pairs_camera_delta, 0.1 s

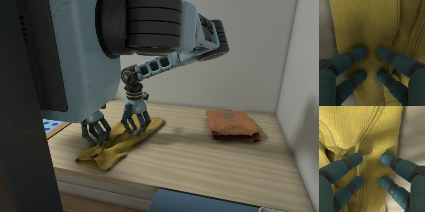R -89 93 904, 1 93 38, 89 16 -43, 22, tips 18 -19 131, 19 19 131, -19 18 131, -19 -19 131. L -220 130 863, 27 92 27, 87 -12 -48, 13, tips 18 15 131, 19 -15 131, -19 -15 131, -19 15 131. Base. Camera 465, -2 -93 -38

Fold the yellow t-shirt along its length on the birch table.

R: position x=-1 y=+11 z=+5 rotation rx=+0.1 ry=+0.0 rz=+0.0 grip=+1 thumb thumb_x=+0 thumb_y=+0 thumb_z=+0 index index_x=+0 index_y=+0 index_z=+0 middle middle_x=+0 middle_y=+0 middle_z=+0 ring ring_x=+0 ring_y=+0 ring_z=+0 | L: position x=+0 y=+1 z=+0 rotation rx=-0.1 ry=+0.0 rz=+0.0 grip=+2 thumb thumb_x=+0 thumb_y=+0 thumb_z=+0 index index_x=+0 index_y=-2 index_z=+1 middle middle_x=+0 middle_y=+1 middle_z=+1 ring ring_x=+0 ring_y=+0 ring_z=+0 | base forward=+0 left=+0 turn_left=+0.0
